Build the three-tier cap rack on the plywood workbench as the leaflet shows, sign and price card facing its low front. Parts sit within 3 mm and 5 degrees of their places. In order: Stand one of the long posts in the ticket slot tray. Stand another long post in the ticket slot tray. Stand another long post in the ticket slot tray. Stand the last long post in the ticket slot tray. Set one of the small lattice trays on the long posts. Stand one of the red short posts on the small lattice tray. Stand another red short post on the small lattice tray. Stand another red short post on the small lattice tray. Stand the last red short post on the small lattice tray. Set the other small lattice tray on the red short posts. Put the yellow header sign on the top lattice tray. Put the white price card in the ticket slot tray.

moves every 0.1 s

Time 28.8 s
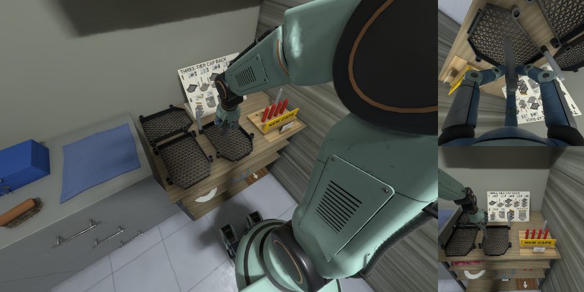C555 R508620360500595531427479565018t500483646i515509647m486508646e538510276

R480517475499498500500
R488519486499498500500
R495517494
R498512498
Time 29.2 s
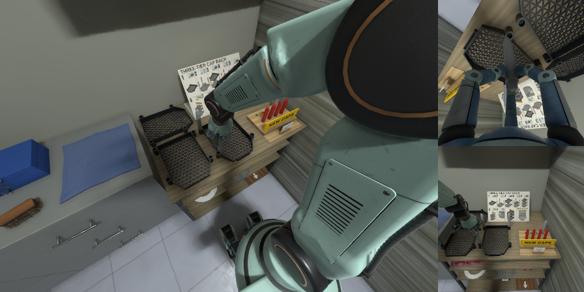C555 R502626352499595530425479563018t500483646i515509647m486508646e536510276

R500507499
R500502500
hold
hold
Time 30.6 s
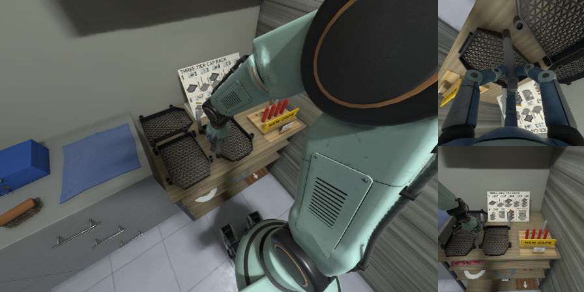C555 R500633353499595530425479563018t500483646i515509647m486508646e534512280

R501507498
R501507498
R501507498
R500505499
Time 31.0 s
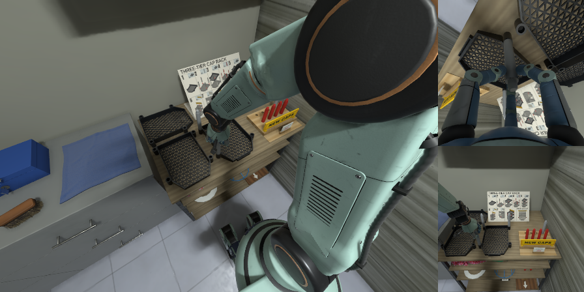C555 R500635352499595530425479563018t500483646i515509647m486508646e533513282

hold
R500500500
hold
Rt500507498i492493496m506496497
Rt500502499i497498499m502499499
Rt500499500i501501500m499501500
Rt500497500i503502500m497502500
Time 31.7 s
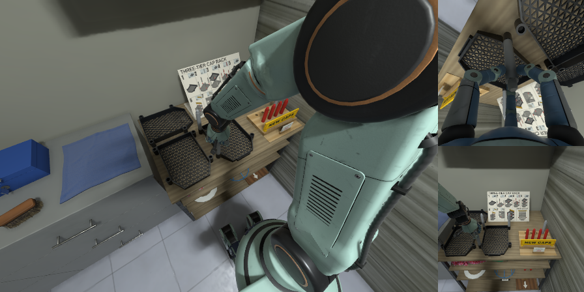C555 R500636352499595530425479563020t500481647i516510647m485509646e533513282

Rt500497500
Ri502501500m498501500
Ri502501500m498501500
Rt500499500
Ri501500500
Rt500499500m499501501
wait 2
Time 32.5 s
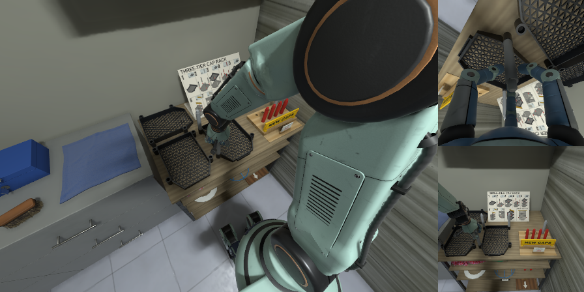C555 R500636352499595530425479563029t500478647i520511647m481511647e533513282

R500493500t500497500i502501500m497501500
R500485500
R500475500
R502468502
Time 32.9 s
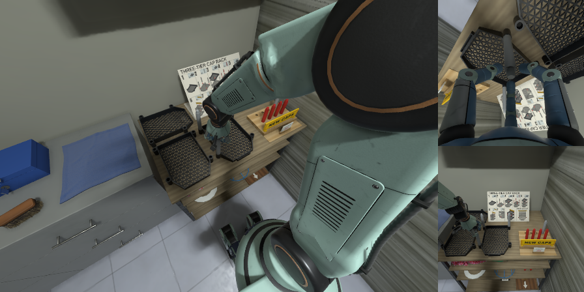C555 R500629352499595530425479563033t500475647i521512647m478512647e535511278

R511469510
R521474520501501500500
R530482528501502500500
R536487533501503500500
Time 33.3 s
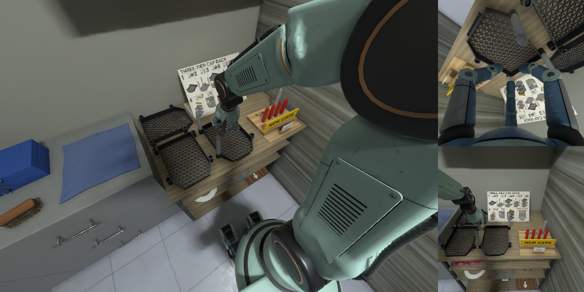C555 R510617362499595531427478564034t500475647i522512647m478512647e539510275

R538492535502503499500
R539495537503504499500
R539497537502504499500
R539497536502504499500
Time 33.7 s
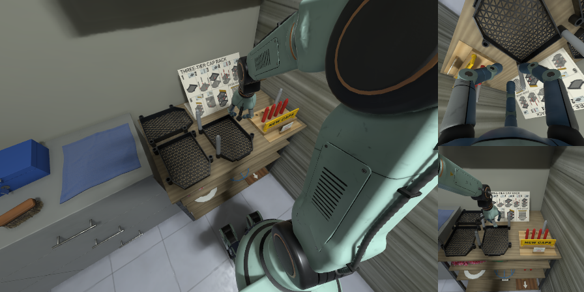C555 R528615377501595533430478568034t500475647i522512647m478512647e540512281

R540498537503504500500
R540499537503504500500
R538500536503504499500
R539500537503505499500
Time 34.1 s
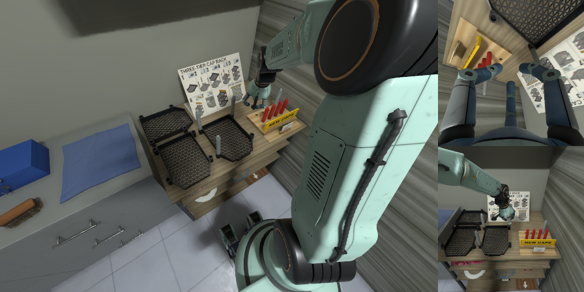C555 R545615393503593536434475571034t500475647i522512647m478512647e543516291

R539499537502505499500
R539499537502505499500
R538499538503504499500
R537500537503504500500
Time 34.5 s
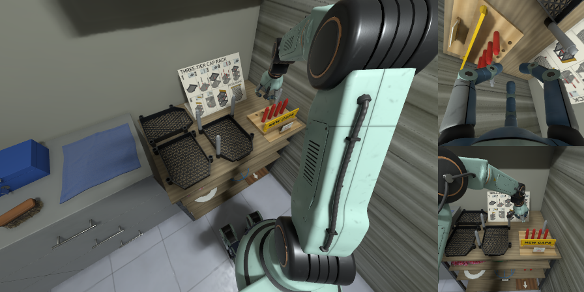C555 R562614409506592538439473574034t500475647i522512647m478512647e547523303

R538499539502504500500
R537499538502504499500
R536500538503505499500
R536502538503504499500
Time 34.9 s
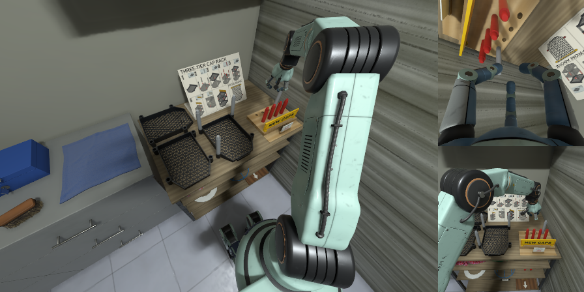C555 R578614426509591540444472578034t500475647i522512647m478512647e555534316

R537506539502504500500
R535511538502504500500
R530518532502503499500
R524524525502502499500
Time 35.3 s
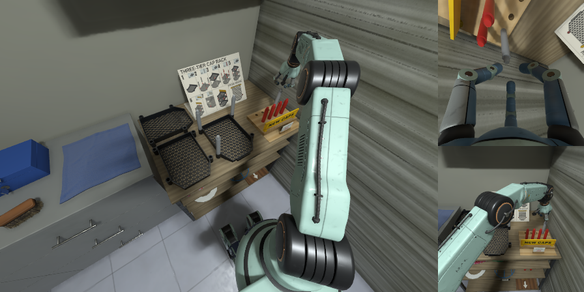C555 R593621440511591540448471580034t500475647i522512647m478512647e563552330

R513523516
R505517507501501500500
R501509502
hold
